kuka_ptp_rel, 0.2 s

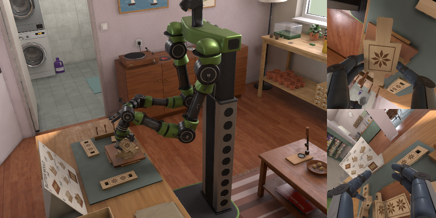R joints 4 -18 121 87 -47 55, 552 -136 1061, 91 22 -35, -4 -80 -60, 44, tips 0 -31 146, 12 30 147, -12 30 147. L joints -16 12 109 -5 -95 -134, 518 47 975, -16 -37 -91, 87 38 -31, 63, tips 0 38 145, 12 -42 147, -12 -42 147. Torso joints 679. Base. Camera 746 1570 1996, -26 -84 -47, -94 32 -5

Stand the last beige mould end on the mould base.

R: PTP_REL {A1 0.00, A2 -0.04, A3 0.05, A4 0.01, A5 0.00, A6 -0.01}
R: GRIP(44.7)
L: PTP_REL {A1 -0.46, A2 4.07, A3 -4.94, A4 2.00, A5 -0.98, A6 7.70}
L: GRIP(48.5)
